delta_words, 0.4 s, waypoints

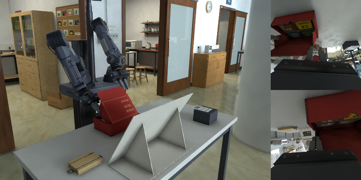R -200 417 1102, 64 44 -63, 71 -3 70, 2. L -60 332 1282, 40 73 -55, 84 -4 55, 18. Base. Camera 538, 0 26 97, 100 -1 0

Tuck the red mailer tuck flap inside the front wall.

R down 2 near 1 tipaway 0 close 2 L left 28 up 42 near 71 tipaway 10 cw 27 tipleft 5 close 18 B500500500
